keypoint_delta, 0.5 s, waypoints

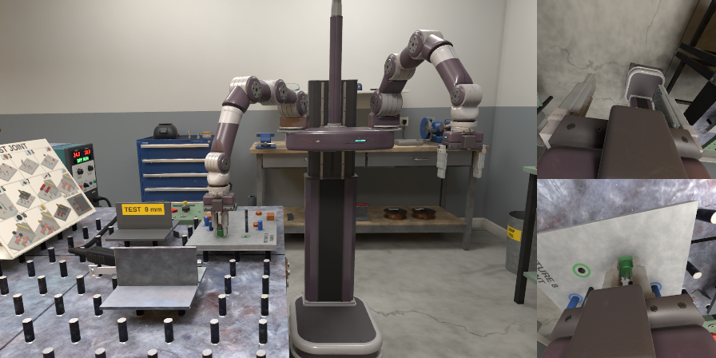R -161 393 1122, 0 100 -1, -100 0 3, 21. L 560 202 1055, 0 100 0, -100 0 3, 94. Base. Camera 481, 0 19 98, 100 2 0

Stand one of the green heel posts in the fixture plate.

R500505501488501500511501500 L500500500500500500500500500
